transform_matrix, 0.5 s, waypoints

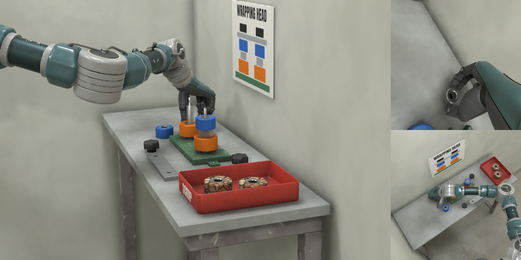R 643 -234 22, 0 -1 -100, 99 17 0, 37, tips 15 21 125, 24 72 125, 6 72 125, -10 40 66, -22 39 60. Base. Camera -349 -1557 455, 58 77 -26, 79 -61 -3
matrix: -0.170 0.985 -0.003 0.643 0.985 0.170 -0.008 -0.234 -0.007 -0.005 -1.000 0.022; gripper: 0.037; thumb: 0.015 0.021 0.125; index: 0.024 0.072 0.125; middle: 0.006 0.072 0.125; ring: -0.010 0.040 0.066; little: -0.022 0.039 0.060
base: 0.000 0.000 0.000

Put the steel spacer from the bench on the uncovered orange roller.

matrix: -0.170 0.985 -0.003 0.643 0.985 0.170 -0.008 -0.233 -0.007 -0.004 -1.000 0.019; gripper: 0.024; thumb: 0.015 0.025 0.125; index: 0.024 0.065 0.125; middle: 0.007 0.067 0.125; little: -0.021 0.039 0.060
